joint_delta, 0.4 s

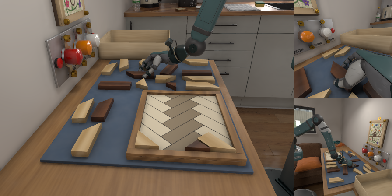R joints 42 49 112 -41 62, 555 -392 28, 76 3 -65, 6 -100 1, 28, tips 15 16 124, 15 75 125, 6 44 72. Torso joints 578. Base. Camera 773 446 382, -24 -85 -48, -96 28 -2

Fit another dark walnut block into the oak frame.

R500500500500500482t500507499i500492499m500500496 B500500500
